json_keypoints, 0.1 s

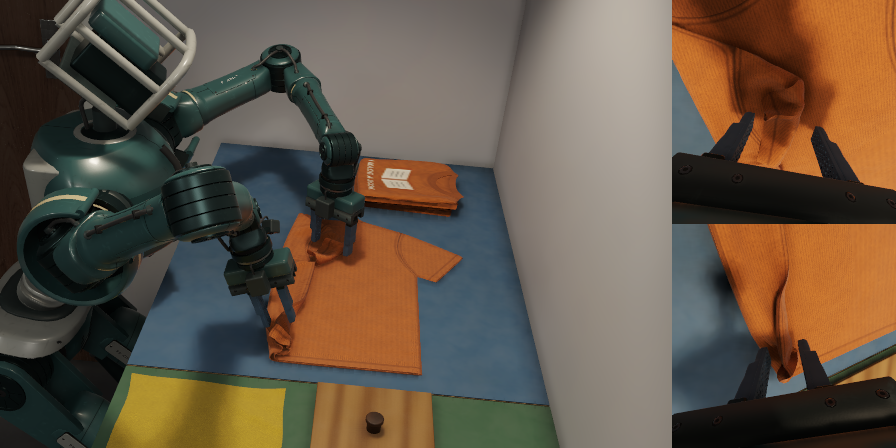R 344 -105 846, 35 0 -94, 94 0 35, 34. L 420 167 836, 0 0 -100, 84 -54 0, 69. Base. Camera 445 -1215 1708, -1 86 -51, 100 6 8
{"right": {"points": [302.4, -105.0, 958.9, 318.7, -105.4, 837.0, 369.4, -105.4, 855.7]}, "left": {"points": [420.0, 166.8, 956.5, 458.1, 142.7, 836.6, 382.7, 190.7, 836.3]}, "base": [0.0, 0.0, 0.000]}

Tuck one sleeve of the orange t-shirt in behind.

{"right": {"points": [305.1, -105.4, 951.8, 321.5, -105.7, 829.9, 372.2, -105.7, 848.7]}, "left": {"points": [419.8, 165.4, 946.4, 458.0, 141.2, 826.6, 382.5, 189.3, 826.3]}}
